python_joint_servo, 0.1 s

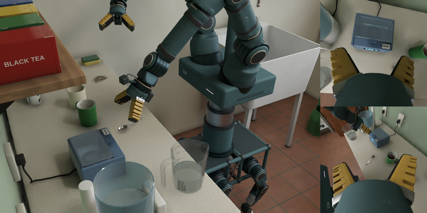R joints 7 8 -1 120 58 46 61, 511 -142 1219, 40 77 -49, 90 -43 5, 87. L joints -4 30 -9 111 74 -9 93, 639 221 1059, 64 -1 -77, 0 -100 0, 87. Torso joints 167. Camera 964 1109 1687, -39 -74 -54, -88 47 -1
right.servo_j([0.126, 0.134, -0.019, 2.087, 1.011, 0.810, 1.068])
right.gripper.move(0.087)
left.servo_j([-0.076, 0.529, -0.162, 1.939, 1.299, -0.163, 1.623])
left.gripper.move(0.087)
torso.move(0.167)

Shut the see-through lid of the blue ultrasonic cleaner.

finish()
